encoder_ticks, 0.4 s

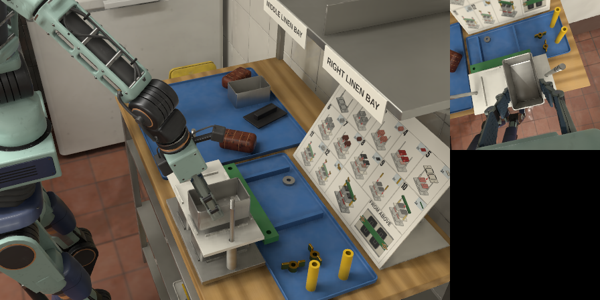R joints 84 25 34 114 4 33 -57, 372 -356 169, 34 0 -94, 0 -100 0, 71. Torso joints 421. Base. Camera 102 -1122 970, 29 72 -64, 93 -37 0
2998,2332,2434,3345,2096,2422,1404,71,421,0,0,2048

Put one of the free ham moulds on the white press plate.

2988,2349,2423,3349,2086,2402,1408,63,421,0,0,2048
